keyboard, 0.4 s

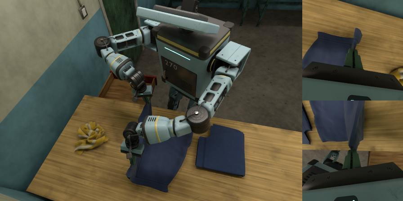R -104 851 621, 17 98 -2, -98 18 11, 3. L -186 917 277, -12 90 -42, -96 0 28, 3. Base. Camera 1893, -8 80 59, 100 10 0

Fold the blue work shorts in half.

R> a13 w12 e2 x2 L> a27 r1 w16 e2 x2 B -3 7 2.3
